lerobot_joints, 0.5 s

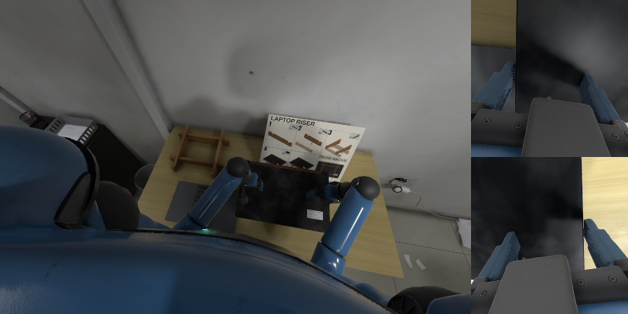R joints 17 -2 115 16 -110 -18, 422 -259 866, 10 24 -97, 14 -96 -22, 94. L joints -25 -7 119 8 -100 33, 386 42 864, 14 -21 -97, 9 -97 23, 94. Torso joints 693. Base. Camera 97 19 1603, 49 15 -86, 29 -96 0
{"right_j1.pos": 16.7, "right_j2.pos": -1.8, "right_j3.pos": 114.6, "right_j4.pos": 15.7, "right_j5.pos": -110.4, "right_j6.pos": -18.4, "right_grip.pos": 100, "left_j1.pos": -24.7, "left_j2.pos": -6.9, "left_j3.pos": 119.5, "left_j4.pos": 7.7, "left_j5.pos": -99.7, "left_j6.pos": 33.1, "left_grip.pos": 100, "t1.pos": 693.3, "forward.pos": 0.0, "left.pos": 0.0, "turn_left.pos": 0.0}

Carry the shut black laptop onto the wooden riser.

{"right_j1.pos": -3.5, "right_j2.pos": -5.3, "right_j3.pos": 119.3, "right_j4.pos": 15.6, "right_j5.pos": -106.2, "right_j6.pos": 1.2, "right_grip.pos": 100, "left_j1.pos": -3.4, "left_j2.pos": -12.8, "left_j3.pos": 126.2, "left_j4.pos": 13.7, "left_j5.pos": -102.5, "left_j6.pos": 13.2, "left_grip.pos": 100, "t1.pos": 694.1, "forward.pos": 0.0, "left.pos": -0.2, "turn_left.pos": 0.0}
